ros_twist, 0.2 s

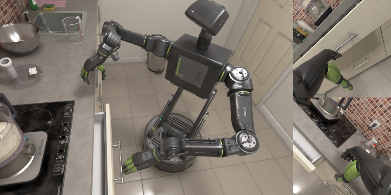R 431 -362 985, 0 -1 -100, 87 -49 0, 60, tips 15 9 124, 21 85 126, 4 85 125, -13 85 122, -28 87 109. L 574 17 755, 13 -13 -98, -69 70 -19, 96, tips 15 12 123, 21 -104 125, 4 -107 125, -13 -106 122, -28 -104 102. Camera 856 201 1585, -59 -35 -73, -57 82 7

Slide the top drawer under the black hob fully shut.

right_twist: {linear: {x: 0.000, y: 0.000, z: 0.000}, angular: {x: 0.00, y: 0.00, z: 0.00}}
right_gripper: {position: 0.061}
right_thumb: {thumb_x: 0.000, thumb_y: 0.000, thumb_z: 0.000}
right_index: {index_x: 0.000, index_y: 0.000, index_z: 0.000}
right_middle: {middle_x: 0.000, middle_y: 0.000, middle_z: 0.000}
right_ring: {ring_x: 0.000, ring_y: 0.000, ring_z: 0.000}
right_little: {little_x: 0.000, little_y: 0.000, little_z: 0.000}
left_twist: {linear: {x: 0.159, y: -0.157, z: -0.004}, angular: {x: 0.00, y: -0.02, z: 0.01}}
left_gripper: {position: 0.096}
left_thumb: {thumb_x: 0.000, thumb_y: 0.000, thumb_z: 0.000}
left_index: {index_x: 0.000, index_y: 0.000, index_z: 0.000}
left_middle: {middle_x: 0.000, middle_y: 0.000, middle_z: 0.000}
left_ring: {ring_x: 0.000, ring_y: 0.000, ring_z: 0.000}
left_little: {little_x: 0.000, little_y: 0.000, little_z: 0.000}
